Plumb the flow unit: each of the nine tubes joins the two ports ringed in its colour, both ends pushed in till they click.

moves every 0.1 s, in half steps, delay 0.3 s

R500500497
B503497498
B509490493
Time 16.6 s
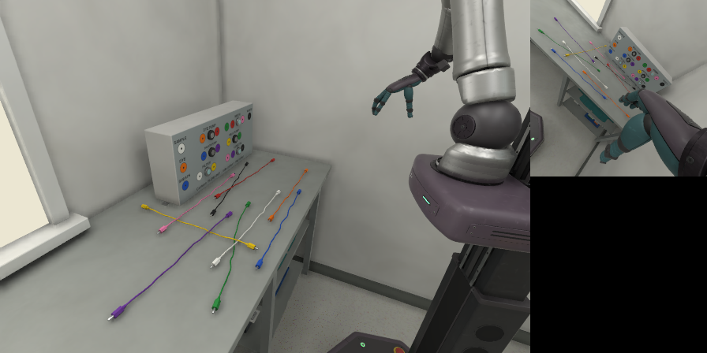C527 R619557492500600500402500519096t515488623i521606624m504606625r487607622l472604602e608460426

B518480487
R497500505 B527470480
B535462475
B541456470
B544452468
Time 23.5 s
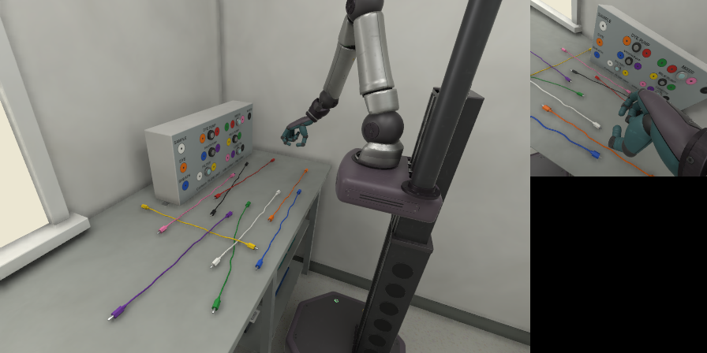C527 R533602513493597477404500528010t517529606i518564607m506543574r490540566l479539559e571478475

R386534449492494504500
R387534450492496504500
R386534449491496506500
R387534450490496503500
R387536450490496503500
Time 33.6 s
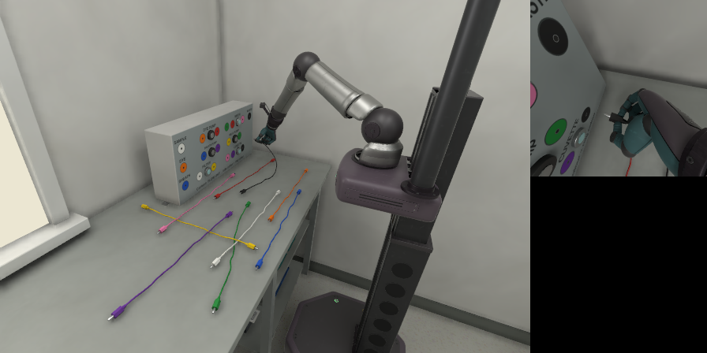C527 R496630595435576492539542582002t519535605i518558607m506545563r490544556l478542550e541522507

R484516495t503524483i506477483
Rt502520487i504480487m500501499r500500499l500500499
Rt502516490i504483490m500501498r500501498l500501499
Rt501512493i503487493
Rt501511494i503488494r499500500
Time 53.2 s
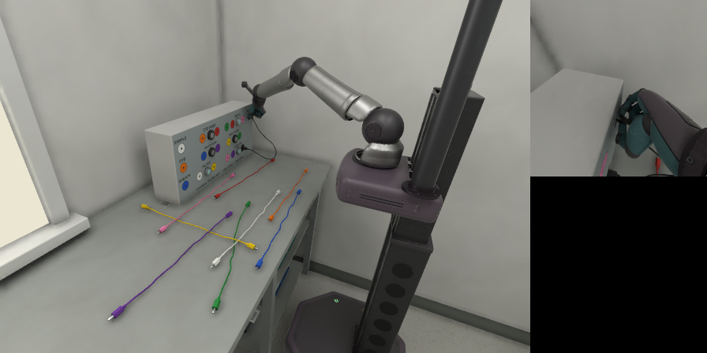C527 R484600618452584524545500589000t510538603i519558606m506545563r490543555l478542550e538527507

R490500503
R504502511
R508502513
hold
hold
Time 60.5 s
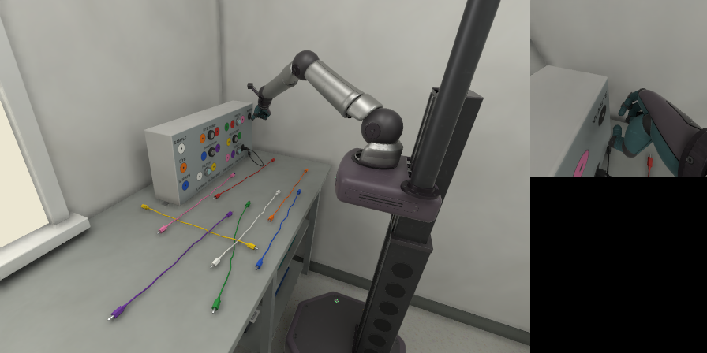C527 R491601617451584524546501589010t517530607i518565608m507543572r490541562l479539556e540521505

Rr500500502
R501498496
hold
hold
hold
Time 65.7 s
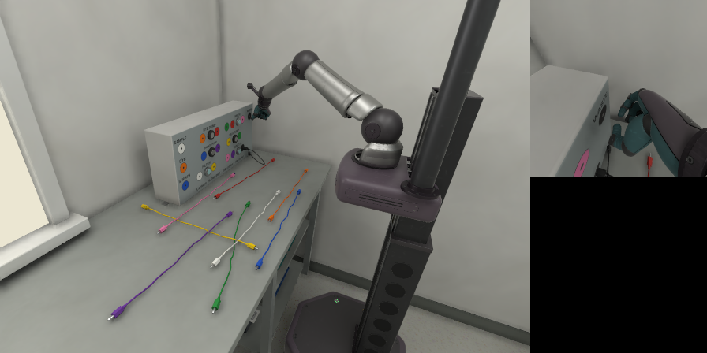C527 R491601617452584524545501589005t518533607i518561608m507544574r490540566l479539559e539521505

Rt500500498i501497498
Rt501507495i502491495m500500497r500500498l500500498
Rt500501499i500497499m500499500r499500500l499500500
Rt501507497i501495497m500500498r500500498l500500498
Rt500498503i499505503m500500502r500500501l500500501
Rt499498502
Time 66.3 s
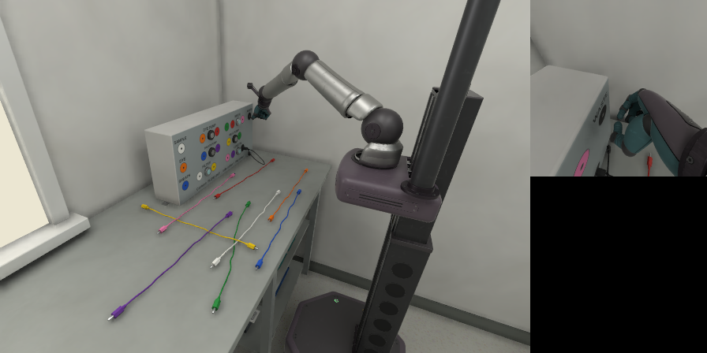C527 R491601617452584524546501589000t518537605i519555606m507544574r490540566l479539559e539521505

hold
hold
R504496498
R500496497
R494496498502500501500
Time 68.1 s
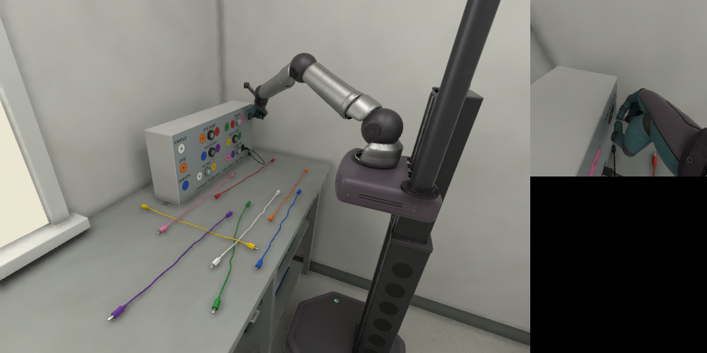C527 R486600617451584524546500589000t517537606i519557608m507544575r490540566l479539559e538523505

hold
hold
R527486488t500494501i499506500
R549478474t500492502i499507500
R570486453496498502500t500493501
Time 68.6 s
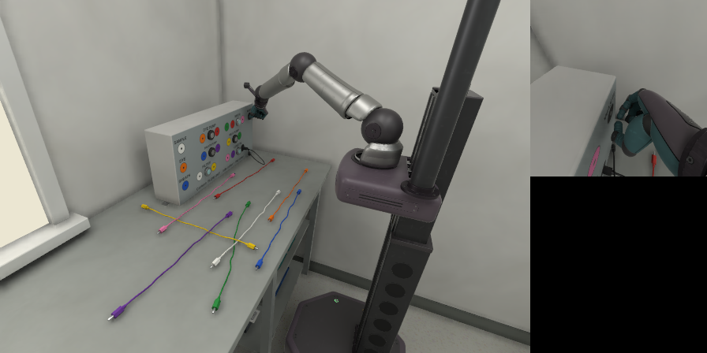C527 R487600616451584525546500589000t517537606i519557608m507544575r490540566l479539559e537523504

R574508438493498502500t500497500
R562544431489498504500t500499499
R542570431488498506500
R525590434487498508500
R517598438488498506500
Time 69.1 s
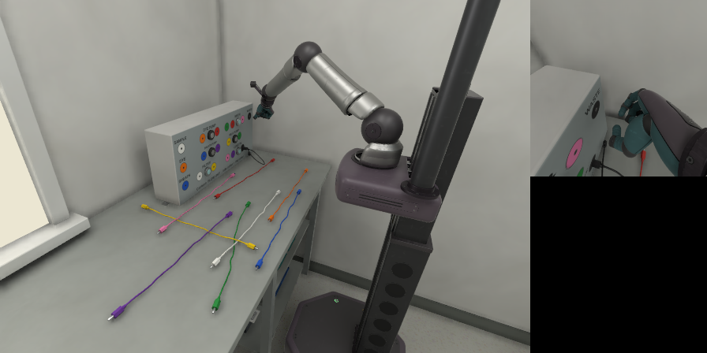C527 R496599610451584523546502589010t517530607i518564608m507544575r490540566l479539559e540513500

R508604446489500504500
R496604455492500504500
R486596469
R482582481
R486552492
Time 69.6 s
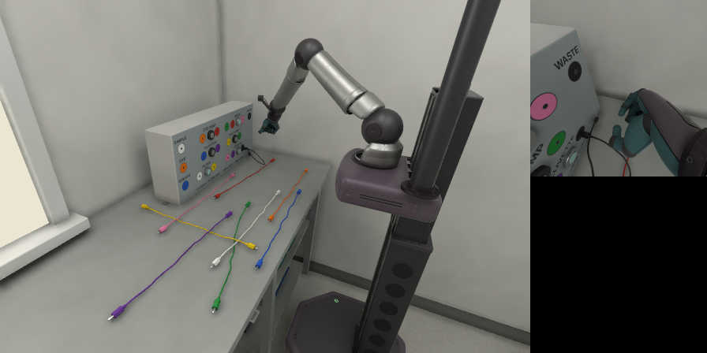C527 R502616596447583516544512589010t517529606i518564608m507544575r490540566l479539559e540513500

hold
hold
hold
hold
R493514500
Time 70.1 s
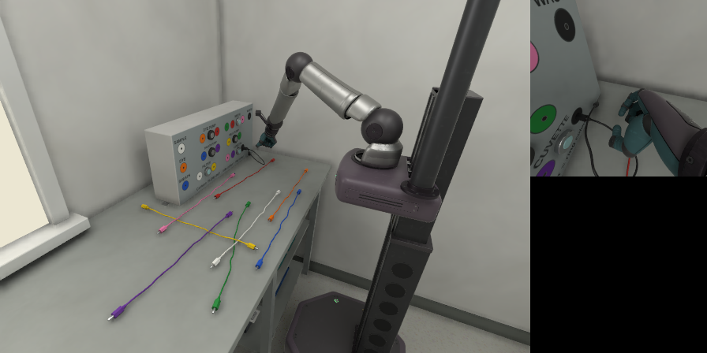C527 R499632592446583514544514589010t517529606i518564608m507544575r490540566l479539559e533523501

R482532501501500498500
R473548502
R469552504504500498500
R469552504504500498500
R473546502
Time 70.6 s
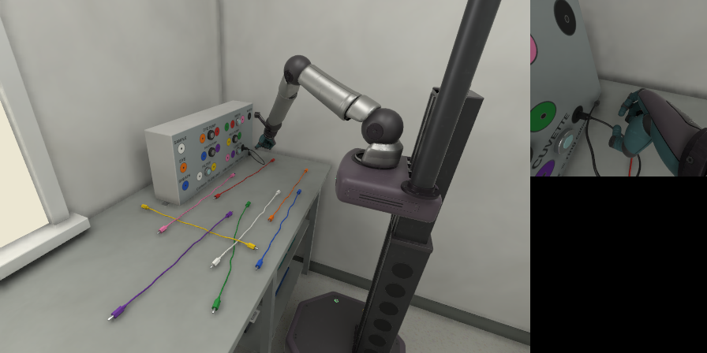C527 R497635593446583514544514589010t517529606i518564608m507544575r490540566l479539559e532525501

R482532501503500500500
hold
hold
hold
hold
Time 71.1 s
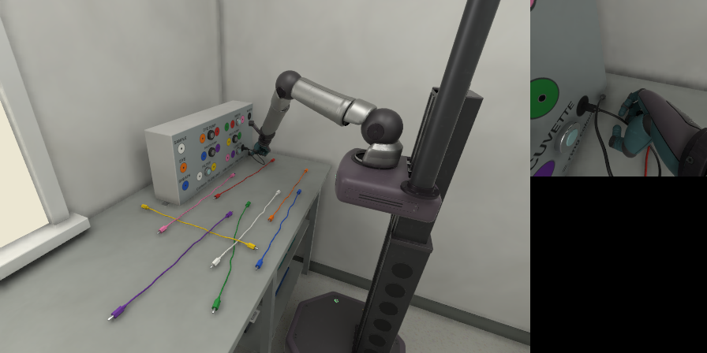C527 R491645594447584516545511589010t517529606i518564608m507544575r490540566l479539559e526537499

Rt500505500i500495500
hold
Ri500495500
Ri501494500
Rt500501500
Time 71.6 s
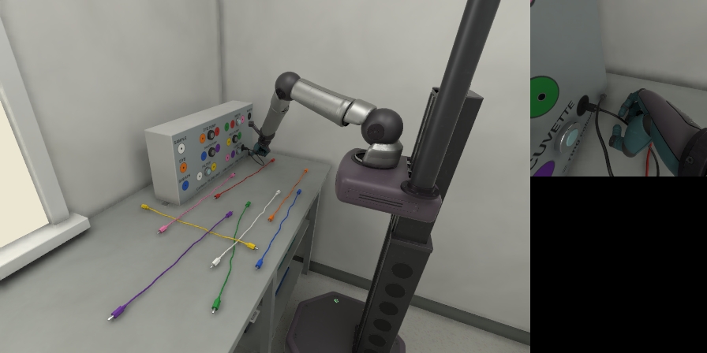C527 R491645594447583516545511589007t517532607i518562608m507544575r490540566l479539559e525538499

Rt500497500i501494500
Ri500495499
Ri500495499
Ri501495499
Rt501503499i501498499
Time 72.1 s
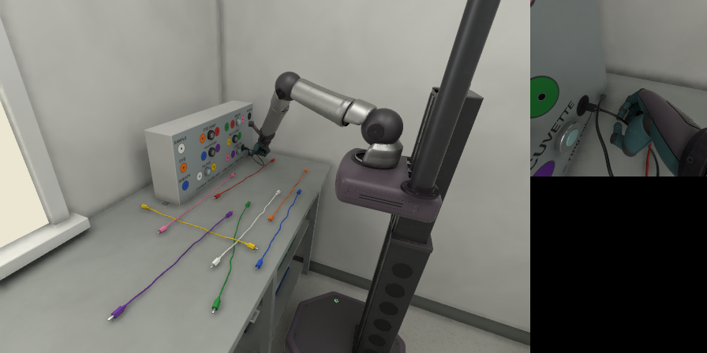C527 R491645594447583516545511589000t517533606i519554608m507544575r490540566l479539559e525538499

Rt501513494i502490493m500500498r500500498l500500499
Rt500505500i500498499m499500500r499500500l500500501
Rt500503501r500500501
Rt500503501m500500501r500500501l500500501
Rt500505500
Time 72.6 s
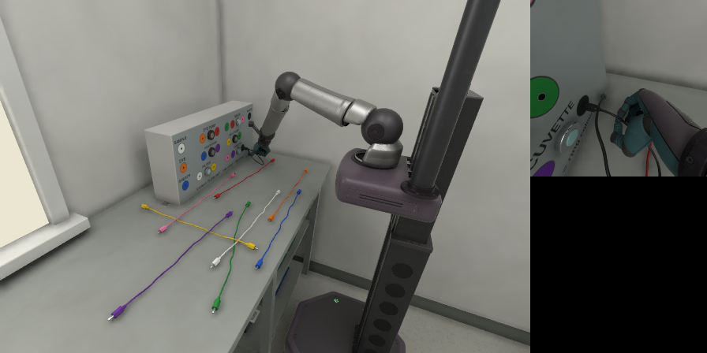C527 R491645594447583516545511589000t518536605i520547606m507544574r490540565l479539559e525538499

Rt500506500
hold
Rt500506499
Rt501506499
Rt501506498
Rt501507498
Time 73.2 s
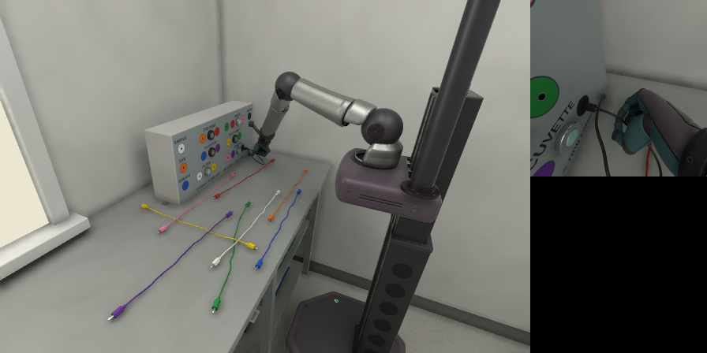C527 R491645594447583516545511589000t517540608i519550608m506544574r490540566l478539560e525538499

Rt502508495i502493495m500500499l501500499
Rt504519486i504484487m500500497r500500497l501500497
Rt506527476i507476477
Rt506529474i507474474m500500497r500500497l501500497
Rm500500497r500500497l501500497
Rm500500497r500500497
Rm500500497r500500497l500500498
Rm500500497r500500497l500500498
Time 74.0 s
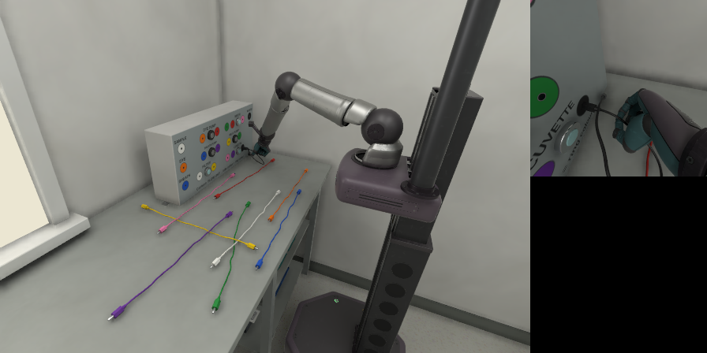C527 R491645594447583516545511589000t517543607i519551608m507544571r490540563l479539557e525538499

Rm500500497l500500498
Rm500500497r500501498l500501498
Rm500500497r500501498
Rm500500497l500501499
Rm500501498r499501499l500501499
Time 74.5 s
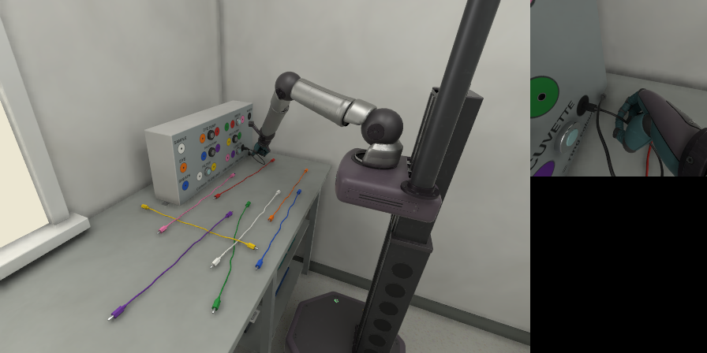C527 R491645594447583516545511589000t517543607i519551608m507544566r490540559l479539553e525538499

Rr499501499l500501499
Rl500501499
Rr500501499
Rr500502499l500501500
R510496493
R526490479
R541484466
R548480453497502500500
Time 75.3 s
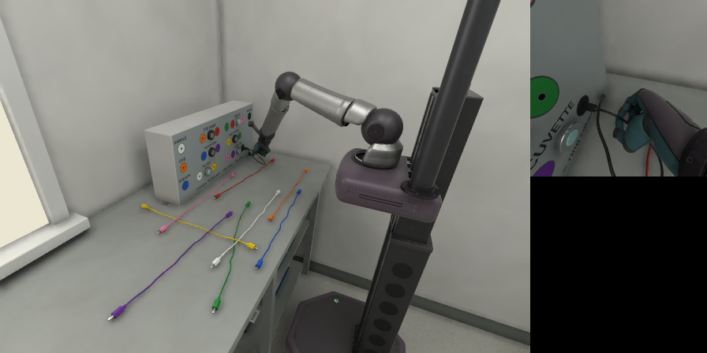C527 R491645594447583516545511589000t517543607i519551608m507545563r490543556l478542551e525538499

R544474441493506502500
R537470430489512504500
R526464419485516506500
R513460412484520505500
R505456406484522505500
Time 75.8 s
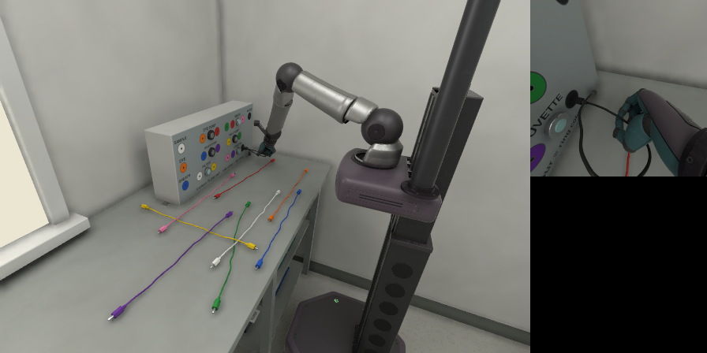C527 R499642586447583515546513588000t517543607i519551608m507545563r490543556l478542551e526531496

R500456403488524503500
R500460400492524501500
R500464397497524498500e464476381
R499474394499524494500
R500486390502524491500t507527474
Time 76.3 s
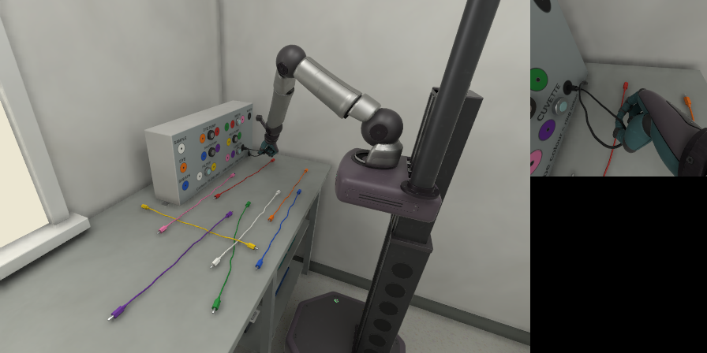C527 R501633567446583515558524578000t517543607i519551608m507545563r490543556l478542551e525517484

R498498389504522488500
R497512388506520485500
R500524387506520485500
R501536386508518483500
R499544392508516483500
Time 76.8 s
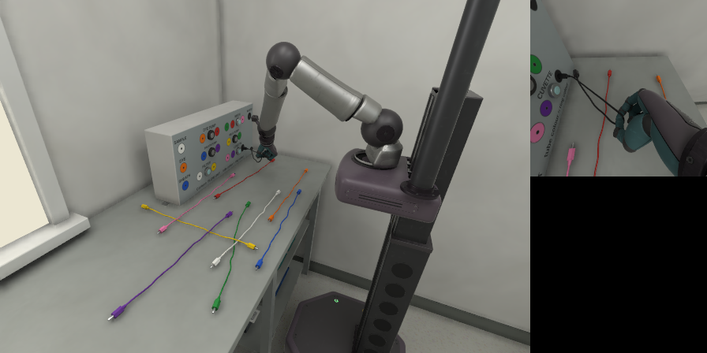C527 R500630546453585524571520567000t517544607i519552608m507545563r490543556l478542551e517515457

R495552396508514483500
R496556405506514485500
R500558410505512486500e502568417
R504562421504510488500
R509562432502506491500
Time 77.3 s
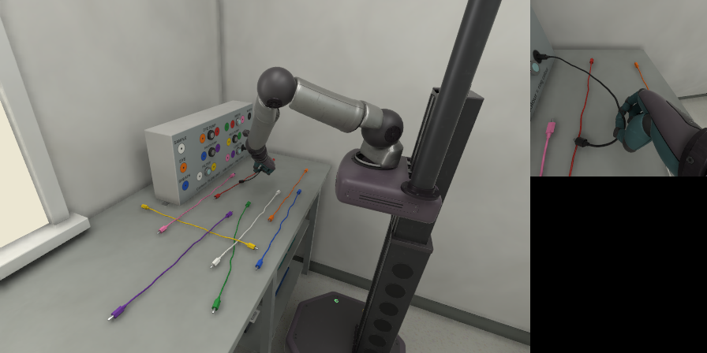C527 R500638523467589533581508559000t516544607i519552608m507545563r490543556l478542551e512529428

R512560444500504493500
R514554455
R513542470
R509524484500500500500
hold
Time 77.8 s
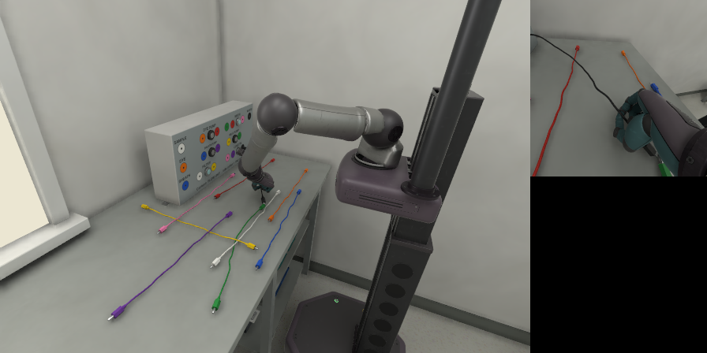C527 R501651508476590537584501554000t516544607i519552608m507545563r490543556l478542551e512542414

hold
hold
hold
hold
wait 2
R502500504
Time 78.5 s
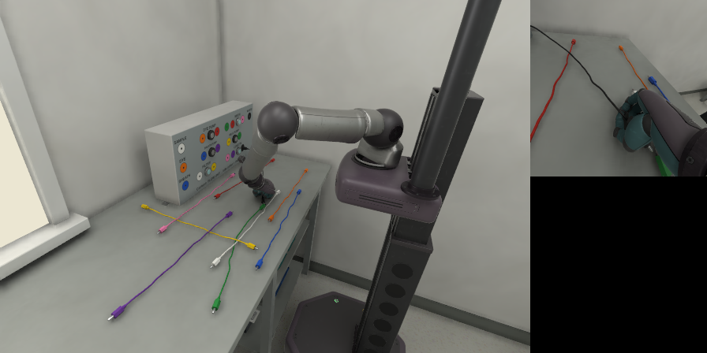C527 R502656505477590537584500554000t516544607i519552608m507545563r490543556l478542551e513547411

hold
hold
R502498501
hold
hold
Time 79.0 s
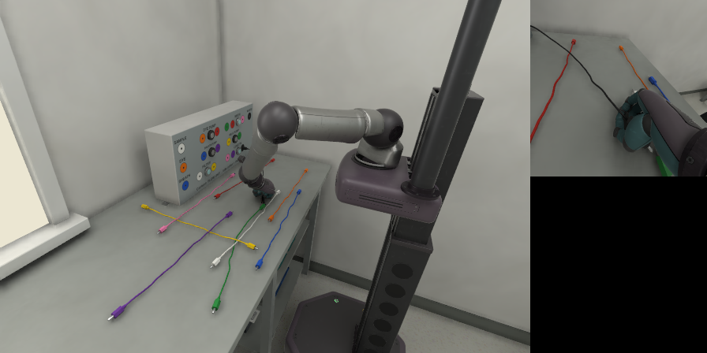C527 R502656506477590537584500554000t516544607i519552608m507545563r490543556l478542551e513547412

hold
hold
hold
hold
hold
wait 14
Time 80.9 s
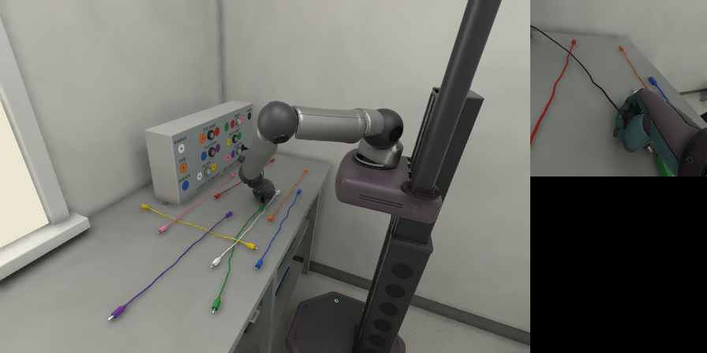C527 R502656506477590537584500554000t516544607i519552608m507545563r490543556l478542551e513547412

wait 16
Rt507526475
Rt504518486i504481485m500499502r500499502l501499501
Rt500495502i499505501m500498507r500496504l501499503
Rt497473508i496527506m500499507r500498508l501497506
Rt498468507i495531506m500500506r500499505l501498506
Rt499474504i497526504m499500506r500500503
Rt499482500i499510500r500500502l500500503
Rt499489499i500505500r500500502
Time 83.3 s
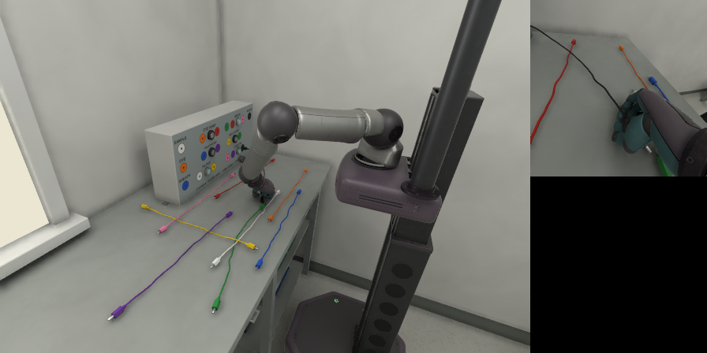C527 R502655506477590537584500554009t515531612i517566613m507543569r490540562l479540555e513547412

Rt498492499r500500502
Rt498495500r500500502
R503502500500498500500
R505500504495486496500t499499501
R508496509490468493500t499500501
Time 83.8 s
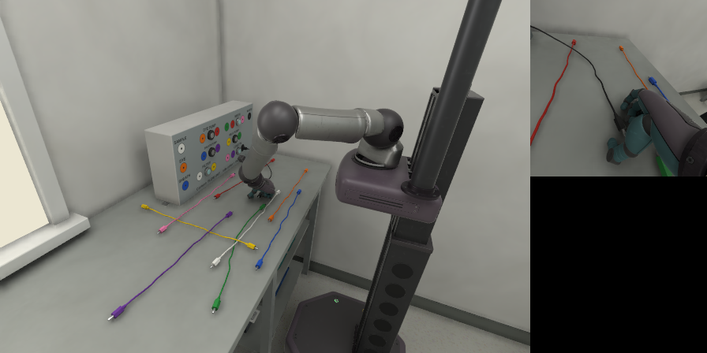C527 R502655506477590537584500554041t515508612i515583614m506543574r490540565l479539559e513547412

R512492514486450489500t499501501
R517490518484436485500t499502500i500499500
R516486519484428481500t500503500i500498500
R516486519486426479500t501503500
R516484522490424480500
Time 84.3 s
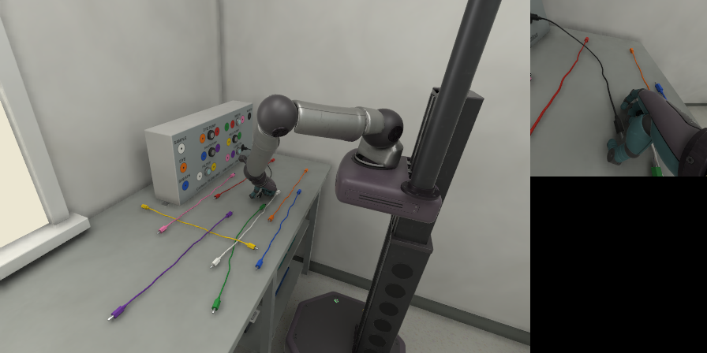C527 R503655507474593527573500569042t514507613i515585614m506543574r490540566l479539560e512543414

R520484523492424484500
R522484524497424490500
R525482526498422496500e489512532
R527482528500422503500e484534531
R530482530500422507500e478544546
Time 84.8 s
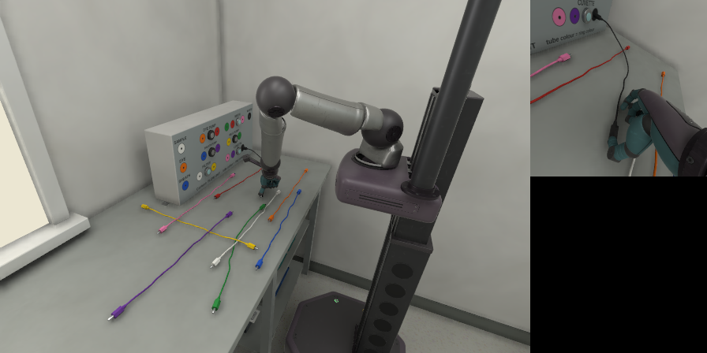C527 R506652510479598505526500596038t515511613i515583614m506543574r490540566l479539560e511534423

R530482530498422509500e477552568
R530480530497422510500e476554585
R530480530496422509500e482554601
R530480530494422511500e488554616
R528476529492422511500e496550622
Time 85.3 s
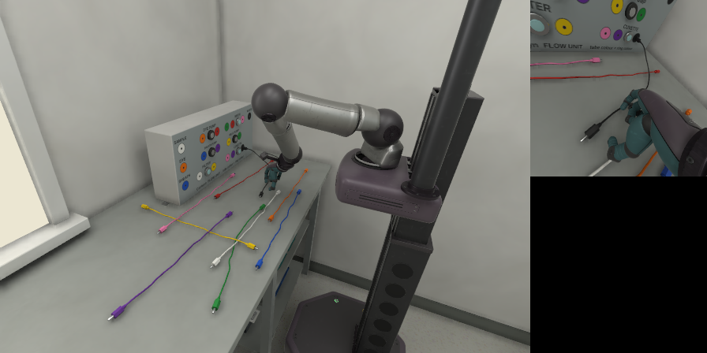C527 R512648516479597493470501595038t515511613i515583614m506543574r490540566l479539560e508539432

R530470527492422511500
R531460526489422512500
R530454523487422510500
R530446523484424508500
R530444520482426507500e530494600
